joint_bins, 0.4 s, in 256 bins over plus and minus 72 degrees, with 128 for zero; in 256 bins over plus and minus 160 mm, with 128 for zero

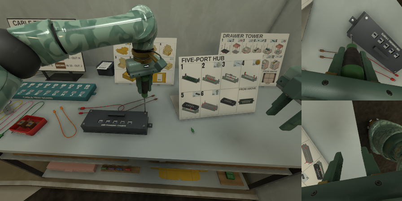R joints 114 72 -77 124 -125 140 92, 377 -322 232, 0 0 -100, -100 0 0, 38. L joints 115 14 -93 79 141 -115 -51, 535 46 196, 1 1 -100, -45 89 1, 29. Torso joints 275. Base. Camera 175 4 466, 74 4 -68, 5 -100 0

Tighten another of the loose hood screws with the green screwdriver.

128 128 128 128 128 128 128 89 140 125 109 127 135 145 202 44 128 128 128 128
